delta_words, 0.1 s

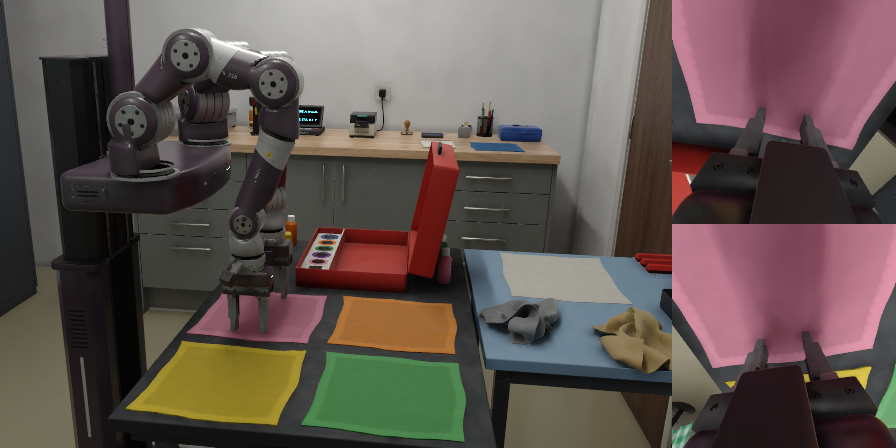R -170 568 1216, 0 100 0, 99 0 -12, 50. L -142 567 1394, 1 100 -1, -99 1 13, 50. Base. Camera 586, 0 28 96, 100 -1 0

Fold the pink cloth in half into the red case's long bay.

R down 5 L right 1 down 4 B500500500
